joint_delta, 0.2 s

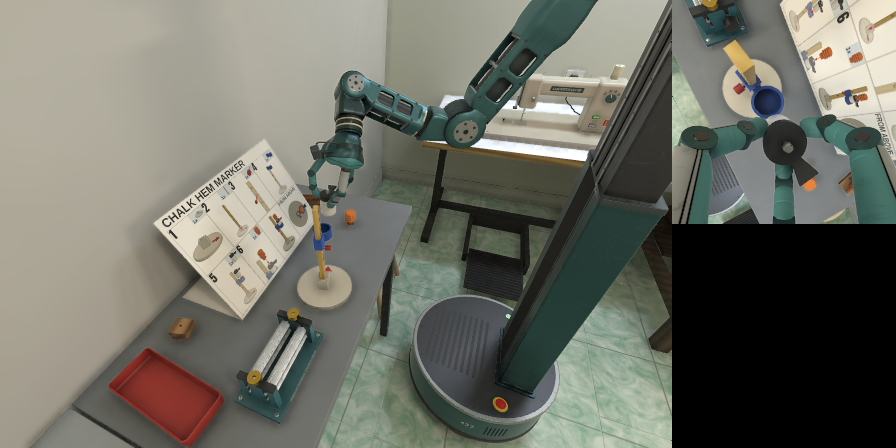R joints -22 23 92 48 -105 80, 483 272 1020, 26 27 -93, 66 -75 -3, 35, tips 0 -26 152, 23 13 152, -22 13 152. Torso joints 815. Base. Camera 165 836 1462, 37 -68 -63, -90 -43 -5

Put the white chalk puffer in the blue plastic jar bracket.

R479531433508502454485t500506498i493494497m508496497 B500500500
